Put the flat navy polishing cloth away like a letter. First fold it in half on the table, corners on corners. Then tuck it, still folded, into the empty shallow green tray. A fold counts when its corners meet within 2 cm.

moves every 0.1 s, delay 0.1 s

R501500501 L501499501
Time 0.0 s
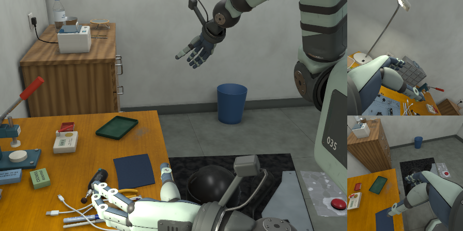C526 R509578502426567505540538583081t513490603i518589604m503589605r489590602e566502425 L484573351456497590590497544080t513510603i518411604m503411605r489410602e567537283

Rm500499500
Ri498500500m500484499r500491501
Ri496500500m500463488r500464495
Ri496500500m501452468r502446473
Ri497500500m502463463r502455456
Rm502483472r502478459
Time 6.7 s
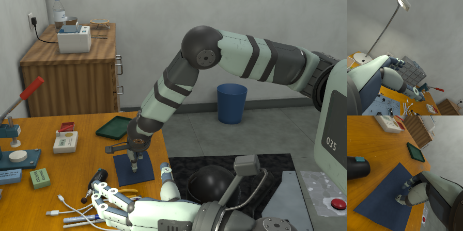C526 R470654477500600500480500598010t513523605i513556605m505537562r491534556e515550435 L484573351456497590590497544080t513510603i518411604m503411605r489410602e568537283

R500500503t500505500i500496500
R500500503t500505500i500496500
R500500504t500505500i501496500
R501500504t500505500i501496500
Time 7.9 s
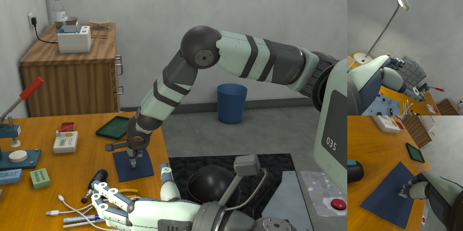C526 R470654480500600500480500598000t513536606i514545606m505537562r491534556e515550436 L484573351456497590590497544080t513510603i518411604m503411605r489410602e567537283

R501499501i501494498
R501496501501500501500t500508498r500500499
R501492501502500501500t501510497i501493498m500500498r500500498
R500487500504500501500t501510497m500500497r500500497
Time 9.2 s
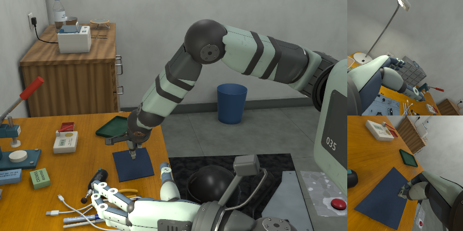C526 R470647481498600508480492598000t512534605i514543605m505537561r491534554e517546432 L484573351456497590590497544080t513510603i518411604m503411605r489410602e568537283

Rt501506499i501496499
Rt501507498i501495498m500500499r500500499
Rt501506498m500500498
Rt501505499i501496499m500500499
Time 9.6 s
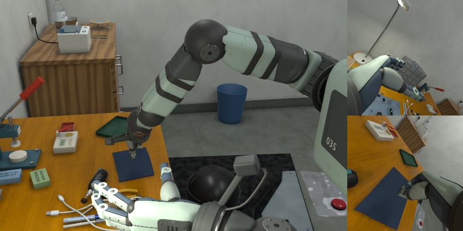C526 R470647481498600508480492598000t512535605i514543606m505537561r491534554e517546432 L484573351456497590590497544080t513510603i518411604m503411605r489410602e568537283

Rt501507498i501494498m500500499
Rt501506498i501495498r500501499
Rt501500500i499503501m500499504r501500500
Rt500484502i499518503m499501519r500498513
Rt499472502i500533501m498525540r499506535
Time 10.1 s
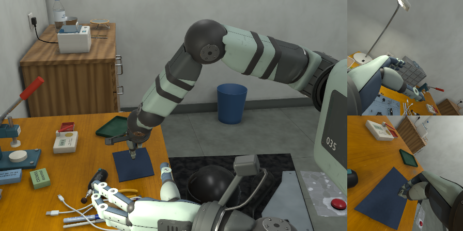C526 R470647481498600508480492598000t512535605i514546606m505536562r492534553e517546432 L484573351456497590590497544080t513510603i518411604m503411605r489410602e568537283

Rt500457498i502538498m498546540r497537548
Rt501467497i502526497m499545526r498551537
Rt501478496i502514498r499547516
Ri503510497m500514500
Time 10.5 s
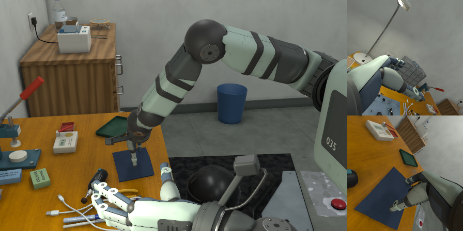C526 R470647481498600508480492598071t513495605i515581607m503578605r489570604e517546432 L484573351456497590590497544080t513510603i518411604m503411605r489410602e568537283

Rm500509500r500512498
Rr500507499
Rt500502501i500496501m500496500r500499499
R500500501t500505501i500492501m500490500r500494500
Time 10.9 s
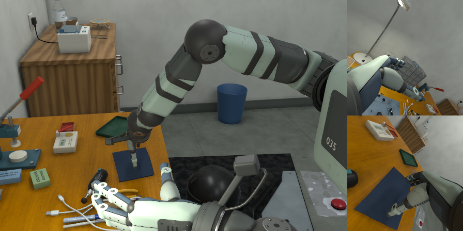C526 R470647481498600508480492598081t513489603i518588604m503589605r489589602e517546432 L484573351456497590590497544080t513510603i518411604m503411605r489410602e568537283

R500501502t500509501i500489501m500488500r500490500
R501502504499499500500t500511501i500489500m500489500r500489500
R501503504498499499500t500510501i500489500m500490500r500489500
R501503504498499499500i500489500m500489500r500489500
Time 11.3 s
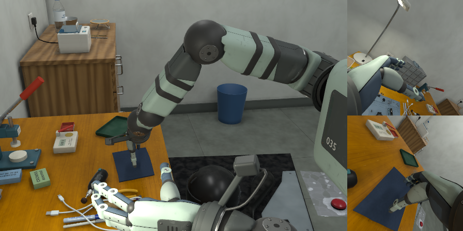C526 R470647482498600507479492597063t513499606i518575605m503575605r490577602e517547433 L484573351456497590590497544080t513510603i518411604m503411605r489410602e568537283

R501503504498499500500t500505499i500495500m500495500r500495500
R501503505498499500500t500507499i500495500m500495500r500495500
R501503505498500500500t500508499r500496500
R500503504498500500500t500498500i500499500m500499500
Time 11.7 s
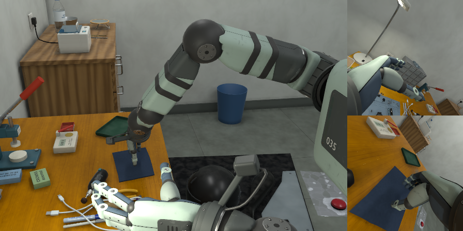C526 R470649483499600504478496597047t513507605i518567605m503567605r490569602e516547436 L484573351456497590590497544080t513510603i518411604m503411605r489410602e568537283

R500503504498499499500t500511499i500492499m500495499
R501503505498499499500t500501500i500499500m500499500
R501503505498499500500t500504500
R501503503m500502500
